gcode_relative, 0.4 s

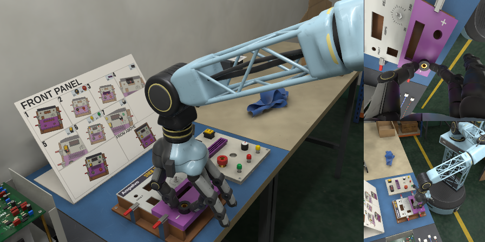R 756 239 82, 0 -1 -100, -100 10 0, 24, tips 0 -25 176, 30 101 174, 0 22 178, -30 98 176. Camera 592 814 621, 23 -85 -48, -97 -22 -7

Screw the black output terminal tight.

G91 G1 X-0.3 Y-0.1 Z1.8 A0.0 B0.0 C7.7 S25.9
M100 (thumb) 0.0 -12.8 3.9
M100 (middle) 0.0 18.6 6.5
